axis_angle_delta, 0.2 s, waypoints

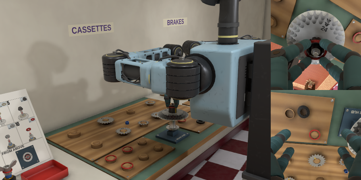R 340 -239 151, 0 0 -100, -9 100 0, 84, tips 19 -50 131, 19 50 131, -19 49 131, -19 -50 132. L 341 -89 151, 0 0 -100, 43 -90 0, 13, tips 20 14 131, 19 -16 131, -19 -16 131, -19 14 131. Base. Camera -318 859 530, 65 -71 -27, -74 -67 -4

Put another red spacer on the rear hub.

right rotation: -1.00 0.03 0.06 0.1; gripper: 8.4; thumb: 0.0 0.0 0.0; index: 0.0 0.0 0.0; middle: 0.0 0.0 0.0; ring: 0.0 0.0 0.0
left position: -0.1 0.0 -0.2; rotation: -0.97 -0.22 -0.02 0.2; gripper: 0.0; thumb: -0.1 -0.5 -0.2; index: 0.0 0.9 -0.3; middle: 0.0 1.0 -0.4; ring: 0.0 -1.0 -0.4
base: 0.0 0.0 0.0
